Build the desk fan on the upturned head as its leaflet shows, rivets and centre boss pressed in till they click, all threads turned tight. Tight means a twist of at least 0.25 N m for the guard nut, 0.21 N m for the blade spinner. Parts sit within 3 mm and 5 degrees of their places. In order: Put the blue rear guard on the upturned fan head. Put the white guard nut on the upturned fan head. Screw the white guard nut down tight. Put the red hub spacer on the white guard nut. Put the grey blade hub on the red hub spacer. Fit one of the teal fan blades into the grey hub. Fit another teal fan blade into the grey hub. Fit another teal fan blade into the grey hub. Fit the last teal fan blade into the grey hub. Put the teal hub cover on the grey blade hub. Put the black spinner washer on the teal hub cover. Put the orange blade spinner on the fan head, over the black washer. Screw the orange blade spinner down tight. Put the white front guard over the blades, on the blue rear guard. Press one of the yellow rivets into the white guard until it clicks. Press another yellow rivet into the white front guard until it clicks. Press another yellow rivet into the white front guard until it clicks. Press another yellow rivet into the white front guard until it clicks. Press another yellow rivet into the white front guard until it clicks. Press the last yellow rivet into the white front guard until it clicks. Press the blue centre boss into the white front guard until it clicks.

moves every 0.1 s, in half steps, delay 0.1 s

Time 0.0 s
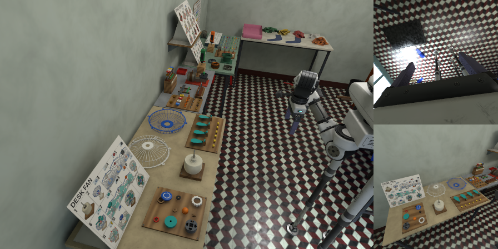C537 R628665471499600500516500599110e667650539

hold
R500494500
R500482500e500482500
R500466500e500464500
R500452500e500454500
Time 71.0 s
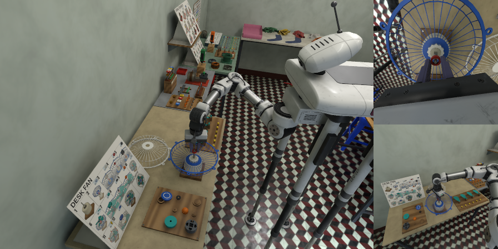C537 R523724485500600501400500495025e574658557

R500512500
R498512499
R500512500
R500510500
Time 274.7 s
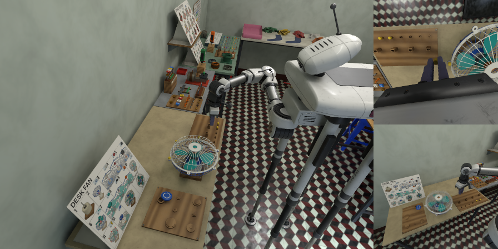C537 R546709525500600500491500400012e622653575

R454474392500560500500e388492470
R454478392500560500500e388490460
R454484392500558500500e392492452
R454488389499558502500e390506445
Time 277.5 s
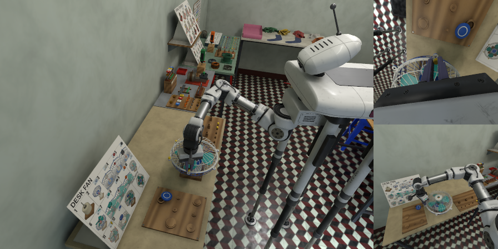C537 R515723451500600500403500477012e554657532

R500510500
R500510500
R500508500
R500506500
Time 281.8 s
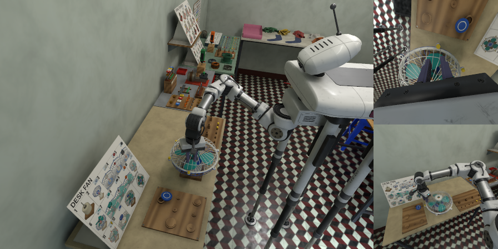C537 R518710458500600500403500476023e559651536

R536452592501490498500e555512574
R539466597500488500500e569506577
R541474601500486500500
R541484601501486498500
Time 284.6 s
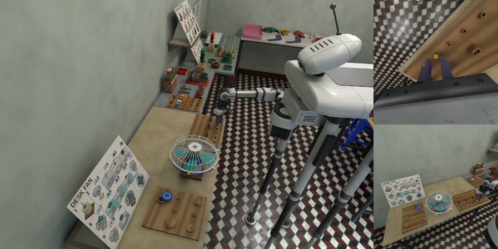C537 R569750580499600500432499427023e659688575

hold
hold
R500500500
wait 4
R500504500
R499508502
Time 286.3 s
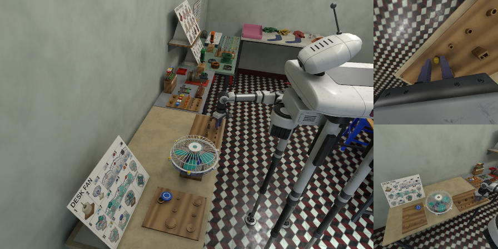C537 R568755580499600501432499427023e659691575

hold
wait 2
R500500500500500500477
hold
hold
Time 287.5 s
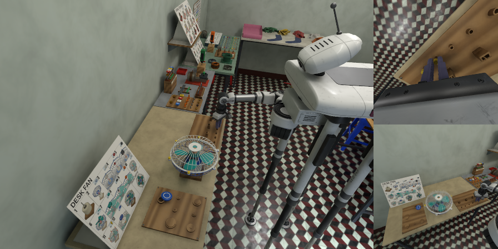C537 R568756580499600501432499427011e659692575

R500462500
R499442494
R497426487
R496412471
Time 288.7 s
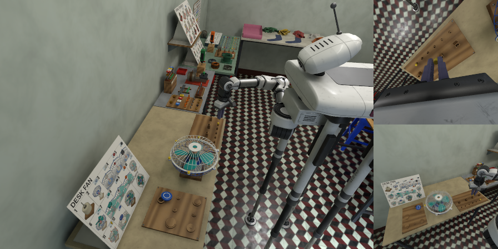C537 R563713547499600501431500427011e647667577

R482460397
R481464394
R483468392
R481474391498500499500
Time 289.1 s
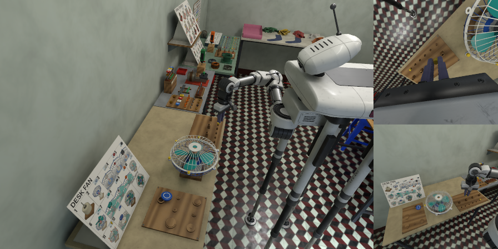C537 R559706528499600501431500427011e637660577

R481478391
R479482390e401462475
R479488390e385488476
R481494388e378498469
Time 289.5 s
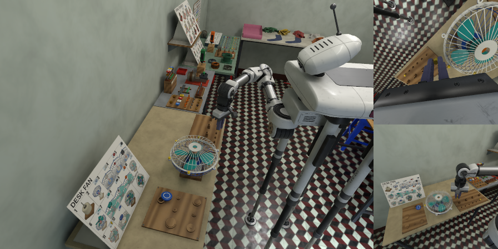C537 R555702505500600501431500427011e618650573

R481500388e373508460
R481508388500500500500e379500449
R481518391e381508440
R483532395e386520437
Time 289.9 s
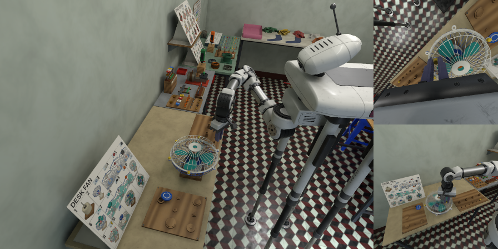C537 R551702481500600501431501427011e592650565

R484548404e401520434
R489562426
R492570450
R496560476
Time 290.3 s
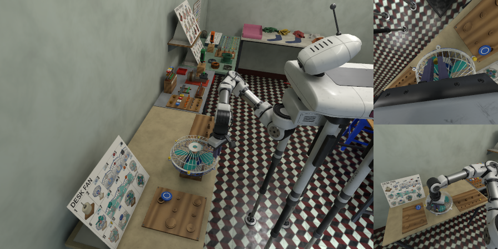C537 R548713463500600501431501427011e571653551

R498546493
R500524500
hold
hold
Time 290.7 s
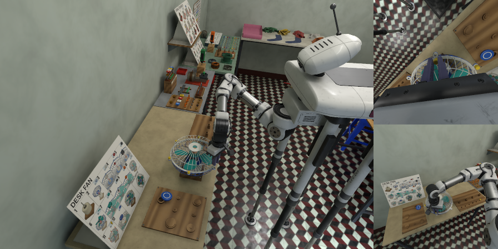C537 R548721461500600500431500427011e567656549

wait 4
R500502500
R502506501
R503510500
R503510500
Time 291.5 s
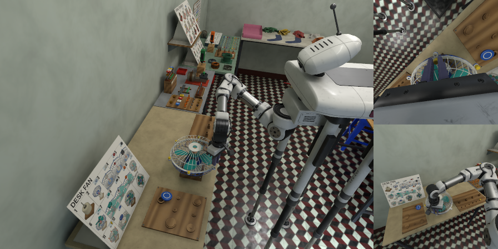C537 R548722462500600500431500427011e567656549

R503510500
R502510501
R500510500
R500510500
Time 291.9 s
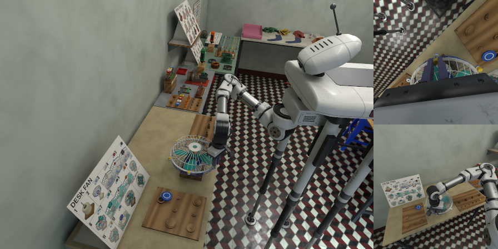C537 R548724462500600500431500427011e567657549

R500510500
R500510500
R500508500
hold
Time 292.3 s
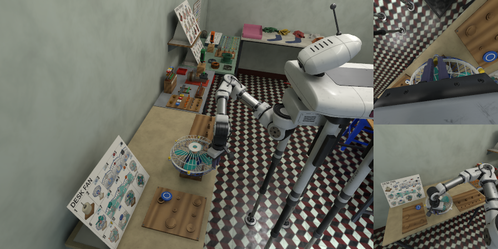C537 R548726461500600500431500427011e566657549

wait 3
R500502500
R500504500
R500508500
R500510500
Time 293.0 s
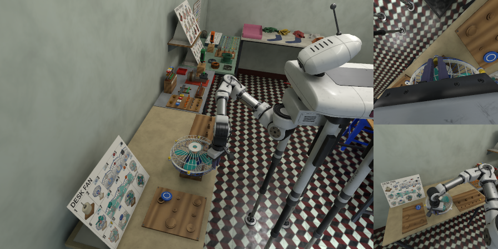C537 R548726461500600500431500427011e566658549

R500512500
R500510500501500498500
R500506503
R500508503
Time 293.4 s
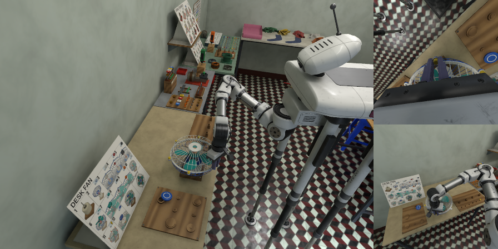C537 R548728461500600500431500427012e566658549

R500512503
R500514503
R500514503
R500516503
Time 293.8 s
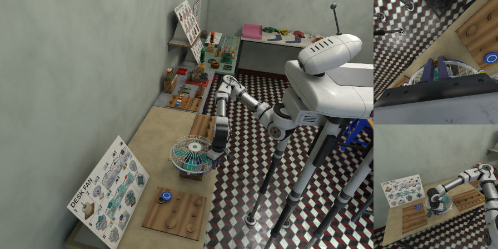C537 R548728461500600500431500427012e566658549

R500518503
R500522503
R500500503
hold
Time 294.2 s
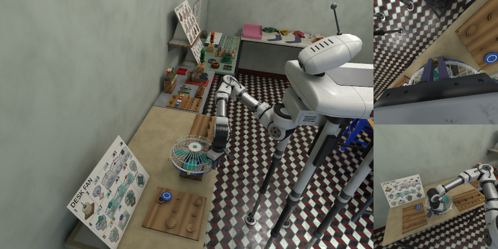C537 R548729461500600500431500427012e566659549

hold
hold
hold
hold
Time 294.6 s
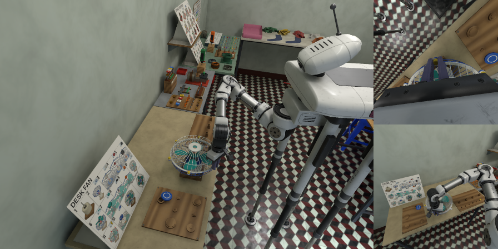C537 R548729461500600500431500427012e566659549

R500500500500500500500
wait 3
R500500500500500500511
hold
hold
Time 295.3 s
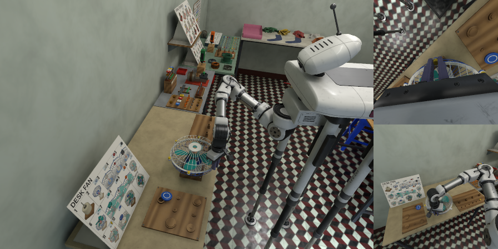C537 R548729461500600500431500427012e566659549

hold
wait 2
R502494501
R500476503
R501456508
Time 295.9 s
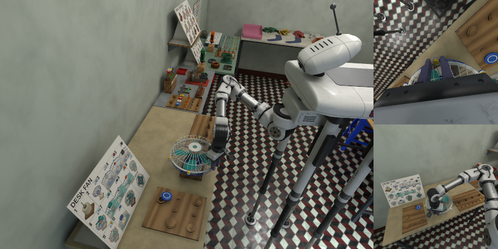C537 R548728461500600500431500427023e566658549

R503440518
R506434536501496498500
R510438563500492500500
R514452587500486500500e579508565
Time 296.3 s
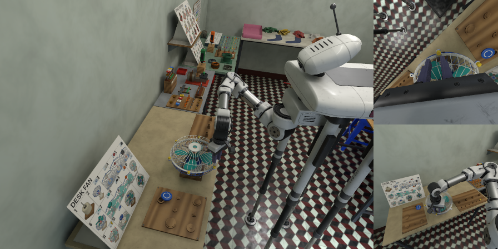C537 R549715467500600500433500426023e575653555

R518468601500482500500e588526570
R517480605501478498500e592534568
R517488608501476498500e597542565
R519494609500474500500e600548554
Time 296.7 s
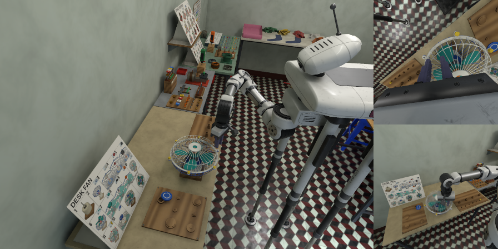C537 R553709488500600500443500418023e595660570

R519498609500474500500e610536546
R519502609502474501500e615518533
R517506608503474500500e615508524
R517508608501474498500e612504515
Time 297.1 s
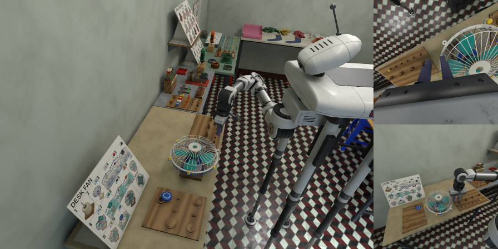C537 R557708510499600500460500408023e619666578

R517510608500474500500e611502506
R517512608502474501500e605498498
R519514606502474501500e589512496
R519518606500474500500e576516493
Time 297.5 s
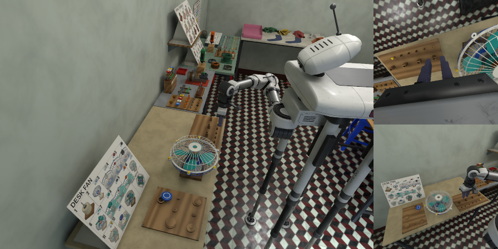C537 R561710530499600500476500403023e636666578

R519520606500474500500e574504489
R517522608503474500500e563508490
R517524605503472500500
R516532604500472500500
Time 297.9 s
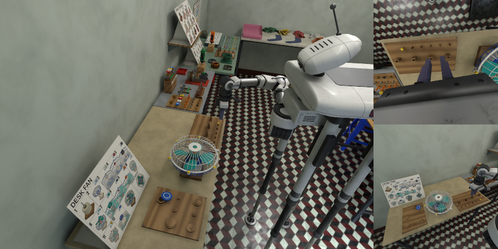C537 R565715555499600501497501400023e653670576

R517538602500474500500
R517542599502474501500
R516550594502476501500
R514560587502478501500
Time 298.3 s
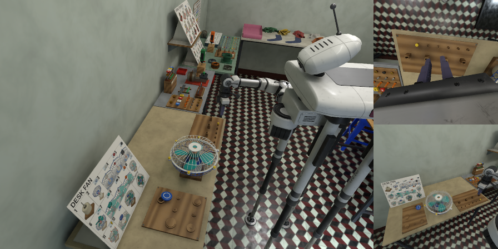C537 R569723577499600500516500401023e659678575

R510574576503482500500
R507582560503486500500
R505584538502490501500
R502576520
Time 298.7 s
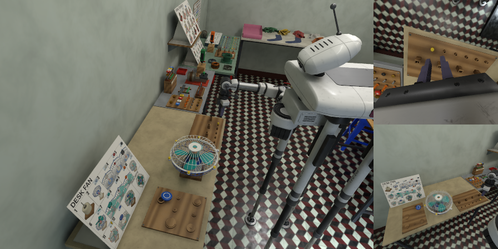C537 R571736591499600501527501404023e660684575

R501558508
R499538502
hold
R498504499
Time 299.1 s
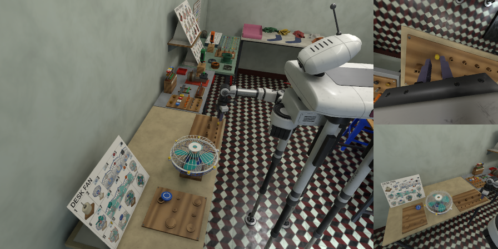C537 R572749593498600501529501404023e661690574

hold
R500500500
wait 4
R500504500
R500508500
R498512499
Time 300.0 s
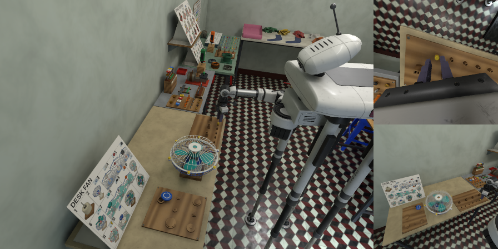C537 R572750593498600501528502404023e661691574

R498510499
R500510497498500499500
R501510498
R500510500
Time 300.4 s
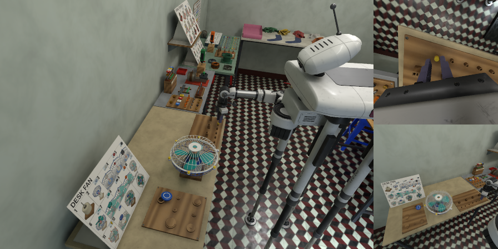C537 R571752593499600500528501404023e660692574

R500510500
R500510500
R500510500
R500510500
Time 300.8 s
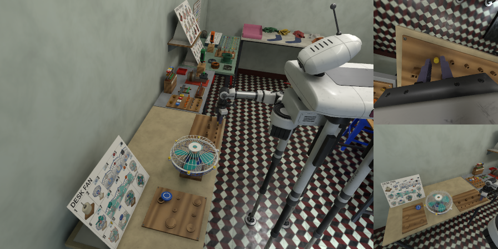C537 R571755593499600500528501404023e660693574

R500508500
hold
hold
hold
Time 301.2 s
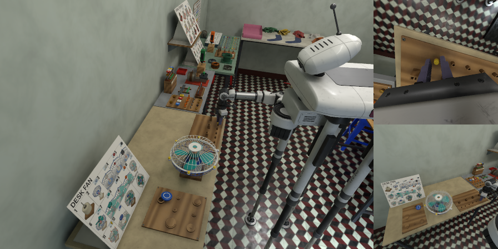C537 R571756593499600500528501404023e660693574

R500500500500500500477
hold
hold
hold
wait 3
